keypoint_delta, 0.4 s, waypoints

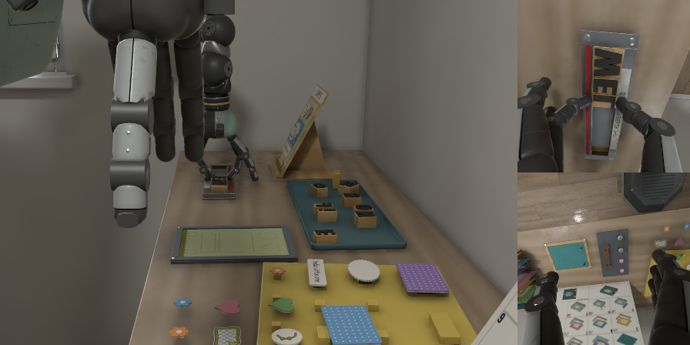R -73 106 405, 0 100 0, -1 0 100, 126, tips 0 -75 145, 23 74 147, 0 74 147, -23 74 147. L -85 364 1320, 3 100 0, -100 3 -6, 32, tips 0 26 144, 23 -78 145, 0 -23 147, -23 -78 145. Base. Camera 398, 0 26 96, 100 -1 0

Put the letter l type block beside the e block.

R500500500 L501499500493500500502500500t500503500i500500500m500498500r500500500 B500500500
